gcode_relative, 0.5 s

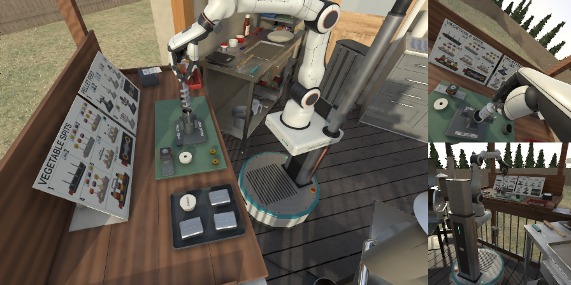R 666 -44 1260, 6 0 -100, 93 -36 5, 0, tips 21 60 175, 35 77 178, 8 72 176, -14 61 80, -31 59 72. Base. Camera 819 695 1649, -25 -66 -71, -94 35 0

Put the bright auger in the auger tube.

G91 G1 X-3.3 Y-0.4 Z-17.7 A2.7 B-2.5 C0.0 S0.0
